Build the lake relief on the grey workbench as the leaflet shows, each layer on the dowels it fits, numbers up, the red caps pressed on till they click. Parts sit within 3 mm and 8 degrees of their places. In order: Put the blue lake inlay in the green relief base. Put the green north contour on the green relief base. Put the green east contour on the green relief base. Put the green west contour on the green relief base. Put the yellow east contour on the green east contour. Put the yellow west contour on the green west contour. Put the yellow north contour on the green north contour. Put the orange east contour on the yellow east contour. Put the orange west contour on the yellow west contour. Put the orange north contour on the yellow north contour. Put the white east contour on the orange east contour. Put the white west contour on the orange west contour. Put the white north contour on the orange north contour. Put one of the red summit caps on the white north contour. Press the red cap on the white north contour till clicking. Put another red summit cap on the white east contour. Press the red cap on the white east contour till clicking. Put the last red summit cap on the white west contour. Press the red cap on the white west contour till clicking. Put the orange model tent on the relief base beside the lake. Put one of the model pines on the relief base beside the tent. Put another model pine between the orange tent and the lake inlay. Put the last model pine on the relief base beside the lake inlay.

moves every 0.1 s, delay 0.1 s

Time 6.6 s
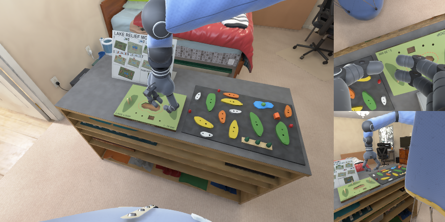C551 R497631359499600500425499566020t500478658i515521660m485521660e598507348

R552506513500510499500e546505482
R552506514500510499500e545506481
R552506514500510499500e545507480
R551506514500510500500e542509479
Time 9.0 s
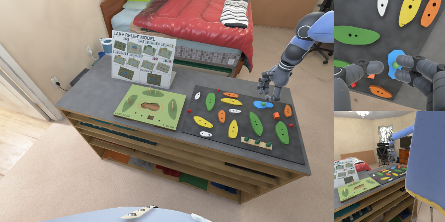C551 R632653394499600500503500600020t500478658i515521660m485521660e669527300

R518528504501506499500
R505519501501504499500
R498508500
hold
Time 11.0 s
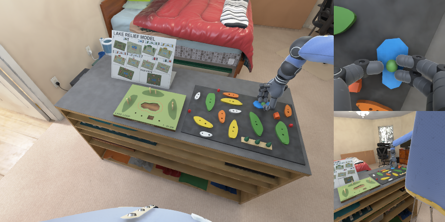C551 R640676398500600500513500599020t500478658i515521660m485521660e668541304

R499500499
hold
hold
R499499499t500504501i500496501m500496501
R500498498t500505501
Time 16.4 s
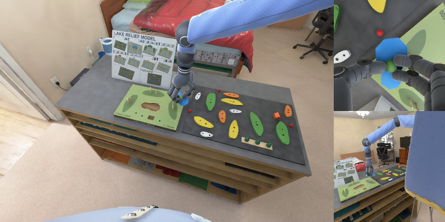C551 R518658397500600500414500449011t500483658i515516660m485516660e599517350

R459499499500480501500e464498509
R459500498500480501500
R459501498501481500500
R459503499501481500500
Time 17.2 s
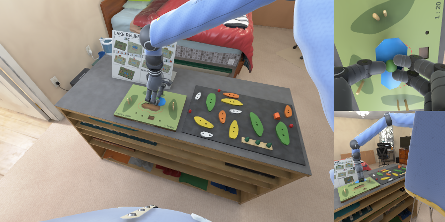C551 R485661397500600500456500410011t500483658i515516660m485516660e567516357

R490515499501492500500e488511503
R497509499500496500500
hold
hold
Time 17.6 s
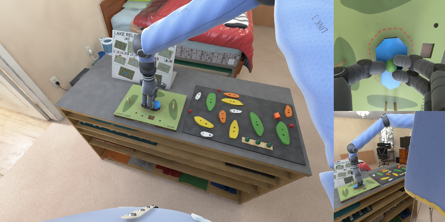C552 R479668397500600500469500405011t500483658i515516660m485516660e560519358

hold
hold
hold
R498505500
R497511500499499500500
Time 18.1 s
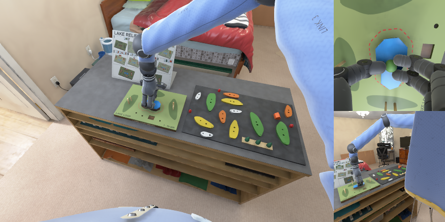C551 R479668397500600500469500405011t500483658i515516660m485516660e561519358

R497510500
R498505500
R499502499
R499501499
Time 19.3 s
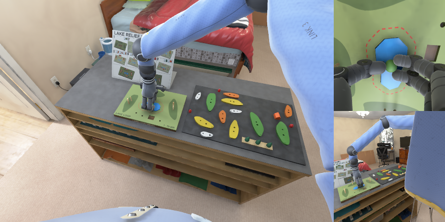C551 R479673397501600499470499405011t500483658i515516660m485516660e559523359

R498500500
R498500499
R499501499
R499502499
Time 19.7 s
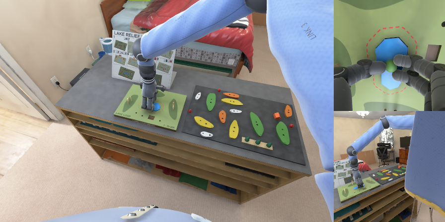C551 R478673397501600499470499405011t500483658i515516660m485516660e558524359

hold
R499500499
hold
hold
Rt500502499i500498499m500498499
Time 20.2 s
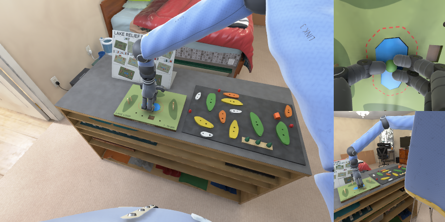C551 R478674397501600499470499405011t500483658i515516660m485516660e558524359

Rt500501500i500499500m500499500
Rt500498500i500502500m500502500
Rt500497500i500503500m500503500
Rt500496500i500504500m500504500
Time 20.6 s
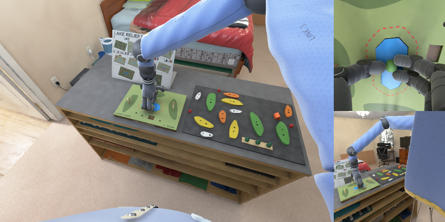C551 R478674397501600499470499405012t500482658i515517660m485517660e558524359

Rt500492500i500508500m500508500
Rt500485500i500515500m500515500
Rt500480505i500517505m500517505
Rt500482505
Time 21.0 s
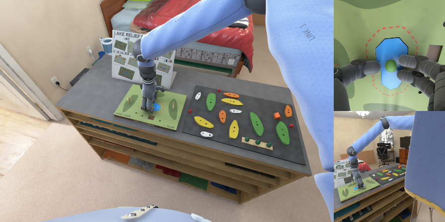C551 R478674397501600499470499405036t500470658i515528660m485528660e558524359

Rt500486505i500509505m500509505
Ri500507504m500507504
Rm500507504
R500498498t500496502i500506503m500507503
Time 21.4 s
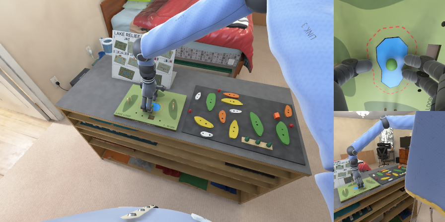C551 R478673398501600499470499405057t500457662i515536665m485536664e558524359

R501489498500499500500t500499501
R510478496500495500500t500502499
R524467492500491500500t500505500i500498499m500498499e522469492
R539468488500488500500t500504500i500497498e533466489
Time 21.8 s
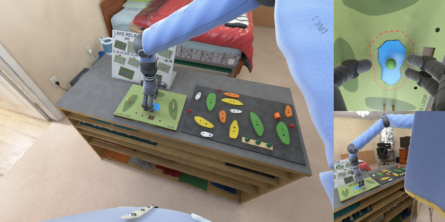C552 R482667396500600499475499403063t500456663i515541667m485542667e561520357

R548477486500486500500t500503501m500497499e540471488
R553488486500486500500m500498499e541481489
R554494486499486500500e542484488
R554497485499487500500e549497489
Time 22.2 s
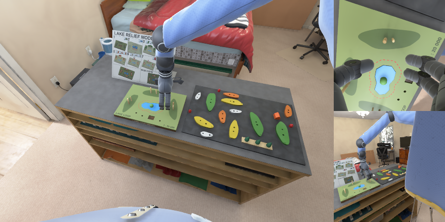C551 R502659391500600500494500400056t500460664i515539665m485539666e577506353

R553498485499487500500e555505488
R554499485500486499500e551502486
R554499485500486499500e552505484
R553498485500486499500e555509482
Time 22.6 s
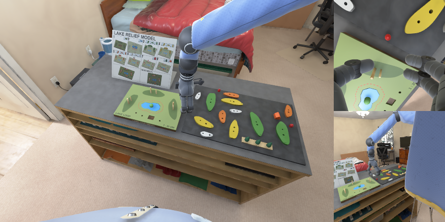C551 R525658385500600500515500401056t500460664i515538665m485539665e598505346

R553500485499487500500e557515480
R554500485500487499500e556515477
R554499486500487499500e551508474
R553498485500486499500e542499473
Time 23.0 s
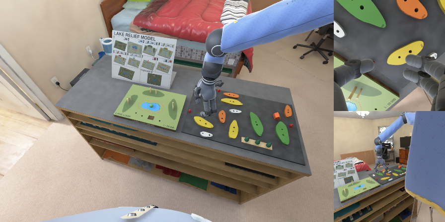C551 R545658379500600500532500405056t500460664i515538665m485539665e622509337

R552498486500486500500e538494471
R552499485500487500500e538495469
R554499485500487499500e537497468
R554499485500486499500e536498467
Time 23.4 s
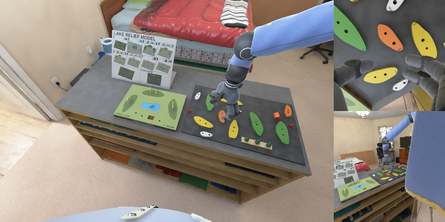C551 R571658373500600500552500415056t500460664i515538665m485539665e640507324

R554499486500486500500e534498466
R553498486499487500500
R553498485499487499500
R553498485500487499500
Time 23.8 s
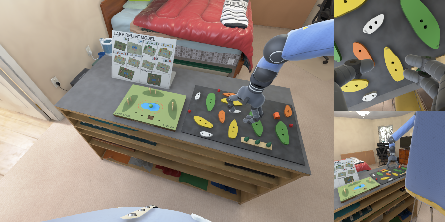C551 R593658367500600500568500427056t500460664i515538665m485538665e654505309

R552499485500487499500e533509461
R551499486500487500500e539524456
R552499486500487500500e543538451
R554500486500487499500e542545449
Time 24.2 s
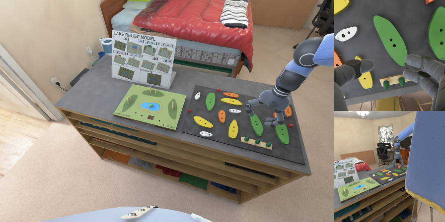C551 R616658361499600500581501442056t500460664i515538665m485538665e669509292

R553502486500486499500e537547449
R551506486500486499500e529548455
R548511486500487499500e521539462
R538514490500490499500e513524474
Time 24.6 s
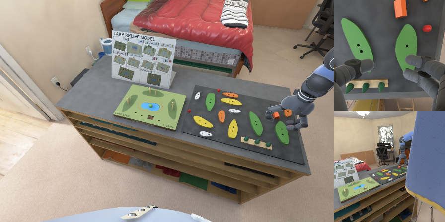C551 R635660355499600500591501458056t500460664i515538665m485538665e684529270

R521516495500494499500
R506512498500497499500
R500506499
hold
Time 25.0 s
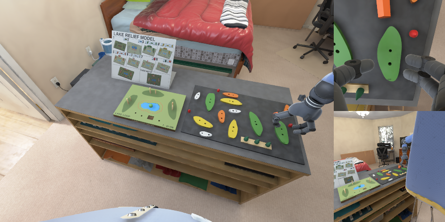C551 R646667352499600499595500468056t500460664i515538665m485538665e688535264

R499498499
hold
hold
hold
hold
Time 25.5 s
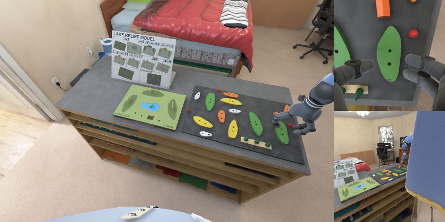C551 R647667353500600500595500467056t500460664i515538665m485538665e688536264

R498498500
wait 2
R499498499
R499499499
R499503499
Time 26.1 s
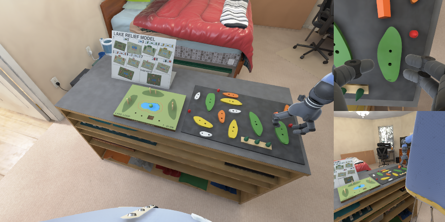C551 R647667353500600500595500467056t500460664i515538665m485538665e688536264

R499509499501499500500e501512500
R499515499e502519499
R499518499e501518501
R499515499
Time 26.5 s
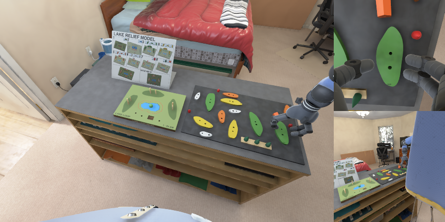C551 R647672353500600500595500468056t500460664i515538665m485538665e688539264

R499508499
R498503499
hold
hold
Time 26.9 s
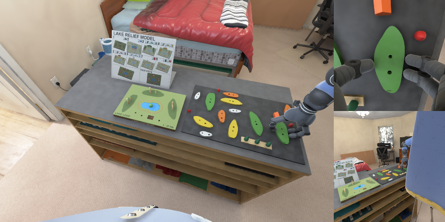C551 R647676353500600500595500468056t500460664i515538665m485538665e688542265

hold
Rt500505495i500495495m500495495
hold
Ri500495496m500495496
Rt500498503i500501501m500501501
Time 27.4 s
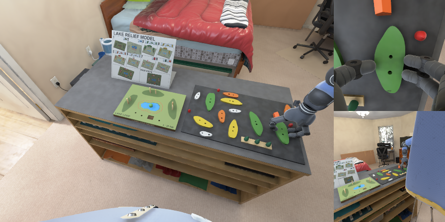C551 R647676353500600501595500468047t500464660i515534661m485534661e688542265

Rt500499504i500500501m500500501
Rt500500503
Rt500503499i500497498m500497498
Rt500503498
Rt500503497
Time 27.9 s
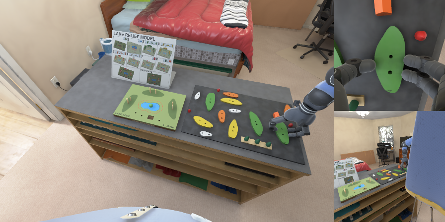C551 R647676353500600501595501468048t500464662i515534661m485534661e688542265

Rt500504496i500497499m500497499
hold
hold
hold
hold
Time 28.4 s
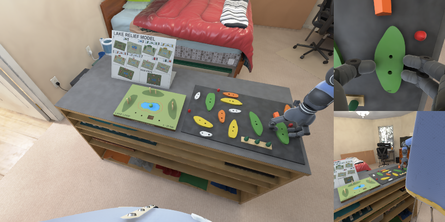C551 R647676353500600500595500468047t500464660i515533660m485533660e688542265

R499499499t500506497i500496499m500496499
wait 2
R499492499
R498482499500501500500
R492467502500505500500
R484458504500509499500
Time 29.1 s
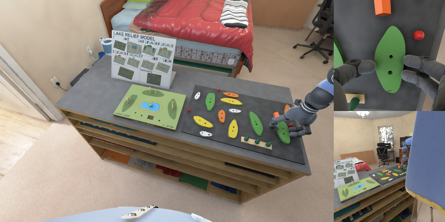C551 R647673352500600501595500468047t500464659i515534661m485534661e688541263

R472458510500512499500e494485514
R460465515499513500500e489484527
R452476520499513500500e485487537
R448486521499512500500e482492542
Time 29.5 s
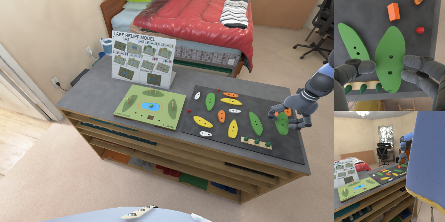C551 R636657357500600501588500453047t500464659i515534661m485534661e686535269

R447492521499512500500e480496544
R447496520500513501500e478498543
R446498520500513501500e476499543
R446498520500512500500e474499543
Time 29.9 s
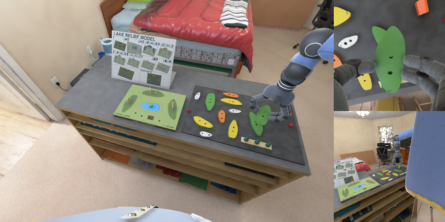C551 R615654366501600500578500437047t500464659i515534661m485534661e678532287

R446498521500512500500e472501543
R447498521500513500500e473503540
R447498521501513501500e466494541
R446499520501512501500e464487539
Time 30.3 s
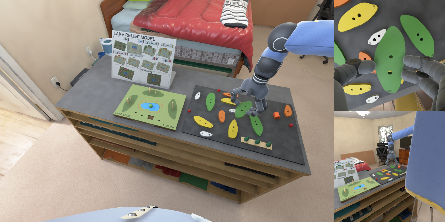C551 R593653375501600500565499424047t500464659i515534661m485534661e665531306

R446498520500512500500e462492539
R447497521500512500500e463501537
R447498521501512500500e464506534
R447498521501513501500e461506533
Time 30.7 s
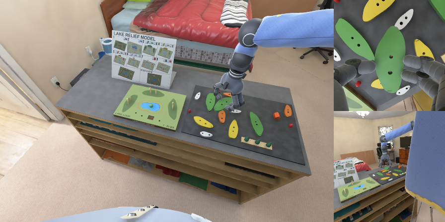C551 R571653384501600500550499413047t500464659i515534661m485534661e649527323

R446499520500513501500
R446498520500512500500e457504531
R446498520501512500500e452493529
R446498521501513500500e451493527
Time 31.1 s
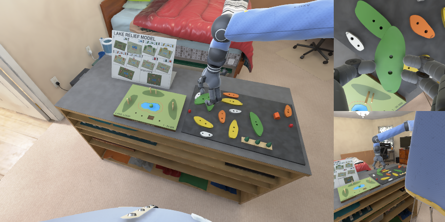C551 R551653393500600499535499406047t500464659i515534661m485534661e631529337

R447498521501513500500e452500525
R448499520501512500500
R447499521501512501500
R446499521501513501500
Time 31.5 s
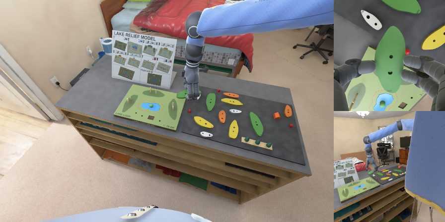C551 R527653403501600500515500401047t500464659i515534661m485534661e610527348

R446499520500513500500e445502518
R446498520501512500500e442493515
R446498521501512500500e443499513
R448501520501512500500e448510511
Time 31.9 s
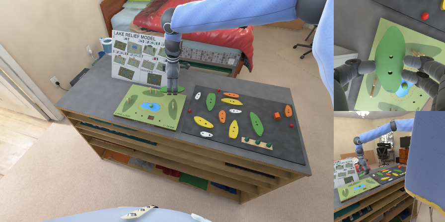C552 R505653412500600500496500400047t500464659i515534661m485534661e588528355

R450505519501512500500e447518510
R454507518501511500500e452518507
R468510512501508500500
R484511505501505500500
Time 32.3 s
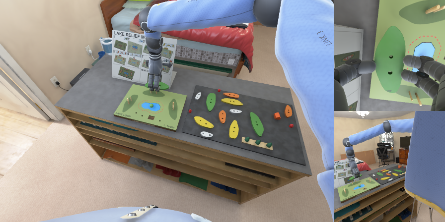C552 R484655421500600499478499402047t500464659i515534661m485534661e566533360

R495507501
hold
hold
hold
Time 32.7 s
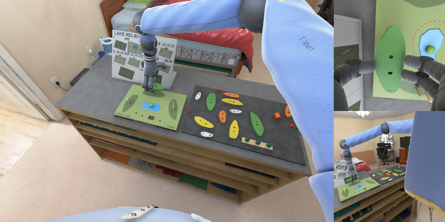C552 R480659423500600500474500403047t500464659i515534661m485534661e561536360

hold
hold
R500503500499499500500
R501507500498498500500
R500507500
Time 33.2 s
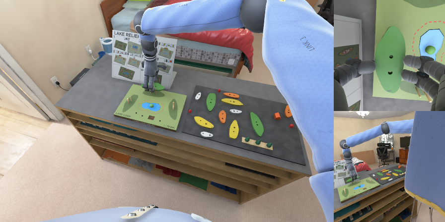C552 R480659423500600500474500403047t500464659i515534661m485534661e561536360

R500505500
R499505499
R500505499
R499505499
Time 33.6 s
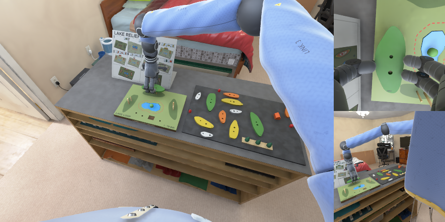C552 R481662423500600498476498403047t500464659i515534661m485534661e560539361

R499505499
R499508499
R500511499
R500514499
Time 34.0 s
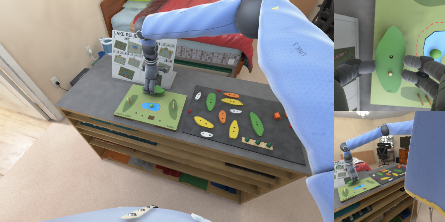C552 R480665423500600498476498403047t500464659i515534661m485534661e560541361

R499515499
R499512499
R499507499
hold
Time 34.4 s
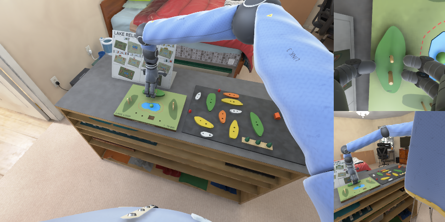C552 R481672423500600498476498403047t500464659i515534661m485534661e559545361

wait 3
R500500499t500503499i500498500m500498500
Rt500499500i500499500m500499500
Rt500499502i500502503m500502500
Rt500497505i500503505m500503503
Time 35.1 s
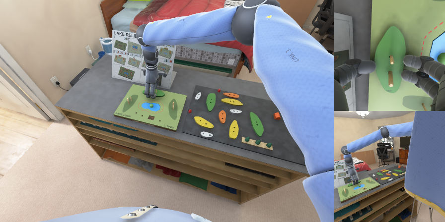C552 R481672423500600498476498403047t500464659i515534661m485534661e559545361

Rt500499503
R499500499m500502502
Rt500500499
Ri500500501
